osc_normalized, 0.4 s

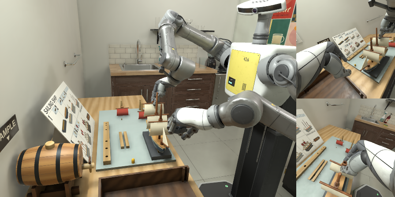R 555 2 217, 38 4 -92, 9 -100 -1, 9, tips 16 32 134, 17 67 135, 7 48 67, -11 47 60. L 531 310 218, 14 -45 -88, -88 35 -32, 18, tips 15 -27 135, 17 -75 136, 7 -47 80, -11 -43 71. Base. Camera 721 843 536, -15 -93 -34, -99 15 2

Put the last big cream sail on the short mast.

[0.000, 0.001, -0.007, 0.000, 0.000, 0.000, 1.00, 0.000, 0.000, 0.000, 0.000, 0.000, 0.000, 0.000, 0.000, 0.000, 0.000, 0.000, 0.000, 0.000, 0.000, 0.000, 0.000, 0.000, 0.000, 0.66, 0.000, 0.000, 0.000, 0.000, 0.000, 0.000, 0.000, 0.000, 0.000, 0.000, 0.000, 0.000, 0.000, 0.000, 0.000]
